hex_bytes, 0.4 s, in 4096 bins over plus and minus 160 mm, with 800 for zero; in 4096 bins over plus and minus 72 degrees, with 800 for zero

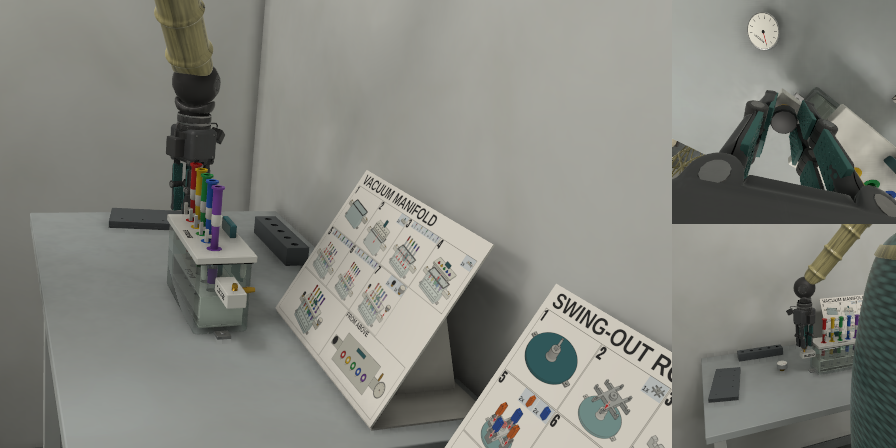R -239 429 1519, 0 100 0, 67 0 -74, 27. Camera 576, 3 28 96, 99 -10 0

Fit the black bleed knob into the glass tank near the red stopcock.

8027FF866800800800D47
